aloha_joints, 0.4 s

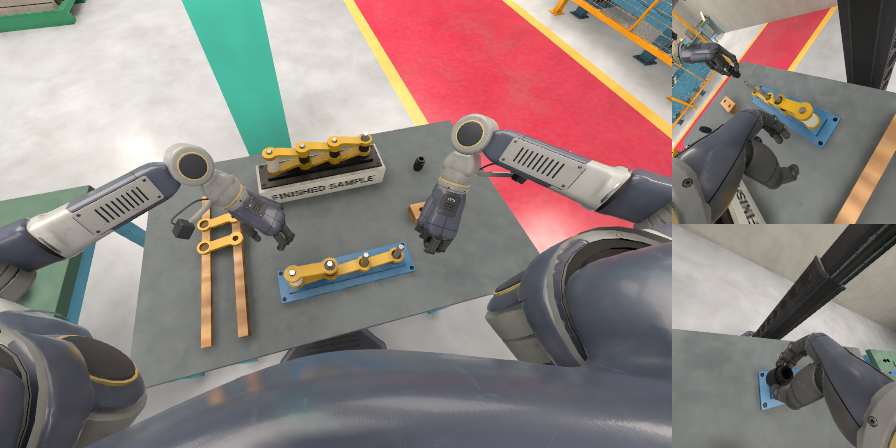R joints 70 79 -101 102 109 -98 -117, 295 -271 137, 1 -1 -100, -88 48 -1, 25, tips 15 25 124, 24 65 125, 7 64 125, -10 43 56, -22 42 51. L joints 50 73 -97 102 102 -72 -63, 355 108 127, -1 9 -100, 38 92 8, 42, tips 15 -18 124, 24 -75 125, 7 -75 125, -10 -40 66, -21 -39 59. Torso joints 669. Base. Head -9 62. Camera 96 -11 661, 46 -7 -88, -16 -99 0
[0.872, 1.271, -1.697, 1.782, 1.774, -1.265, -1.104, 0.44, 0.015, -0.018, 0.124, 0.024, -0.075, 0.125, 0.007, -0.075, 0.125, -0.010, -0.040, 0.066, -0.021, -0.039, 0.059, 1.219, 1.383, -1.770, 1.783, 1.904, -1.717, -2.044, 0.26, 0.015, 0.025, 0.124, 0.024, 0.065, 0.125, 0.007, 0.064, 0.125, -0.010, 0.043, 0.056, -0.022, 0.042, 0.051, 0.669, 0.000, 0.000, 0.000, -0.157, 1.083]

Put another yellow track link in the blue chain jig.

[1.239, 1.196, -1.759, 1.840, 1.613, -0.967, -0.754, 0.44, 0.016, -0.018, 0.124, 0.024, -0.076, 0.125, 0.007, -0.075, 0.125, -0.010, -0.040, 0.066, -0.021, -0.039, 0.059, 1.023, 1.378, -1.665, 1.912, 1.998, -1.535, -1.572, 0.10, 0.016, 0.037, 0.121, 0.023, 0.058, 0.123, 0.006, 0.059, 0.123, -0.010, 0.043, 0.055, -0.021, 0.042, 0.051, 0.668, 0.000, 0.000, 0.000, -0.158, 1.083]
